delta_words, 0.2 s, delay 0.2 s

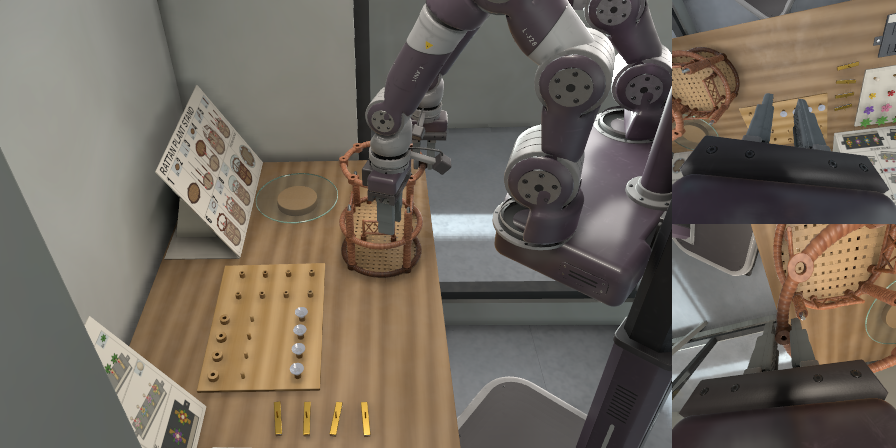R 161 789 1174, 0 100 1, -99 0 11, 20. L 62 700 856, 0 100 -1, -38 0 -92, 29. Base. Camera 1010, -3 63 77, 100 5 0

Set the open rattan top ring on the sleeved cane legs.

R left 4 up 1 near 35 tipnear 1 cw 1 close 20 L right 0 B500500500
